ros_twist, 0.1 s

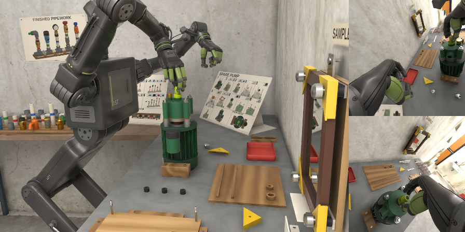R 332 8 304, 6 1 -100, 66 -75 3, 28, tips 15 25 125, 23 68 125, 7 68 125, -10 40 63, -22 39 56. L 371 297 338, 0 -26 -97, -82 55 -15, 8, tips 18 -30 106, 18 -64 108, 6 -44 74, -10 -40 66, -22 -39 60. Base. Camera 723 -1034 487, -36 90 -25, 93 36 -5

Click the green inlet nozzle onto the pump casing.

right_twist: {linear: {x: 0.009, y: -0.079, z: 0.154}, angular: {x: 0.04, y: -0.09, z: 0.26}}
right_gripper: {position: 0.028}
right_thumb: {thumb_x: 0.000, thumb_y: 0.000, thumb_z: 0.000}
right_index: {index_x: 0.000, index_y: 0.000, index_z: 0.000}
right_middle: {middle_x: 0.000, middle_y: 0.000, middle_z: 0.000}
right_ring: {ring_x: 0.000, ring_y: 0.000, ring_z: 0.000}
right_little: {little_x: 0.000, little_y: 0.000, little_z: 0.000}
left_twist: {linear: {x: 0.000, y: 0.000, z: 0.000}, angular: {x: 0.00, y: 0.00, z: 0.00}}
left_gripper: {position: 0.009}
left_thumb: {thumb_x: 0.000, thumb_y: 0.000, thumb_z: 0.000}
left_index: {index_x: 0.000, index_y: 0.000, index_z: 0.000}
left_middle: {middle_x: 0.000, middle_y: 0.000, middle_z: 0.000}
left_ring: {ring_x: 0.000, ring_y: 0.000, ring_z: 0.000}
left_little: {little_x: 0.000, little_y: 0.000, little_z: 0.000}
cmd_vel: {linear: {x: 0.000, y: 0.000}, angular: {z: 0.00}}
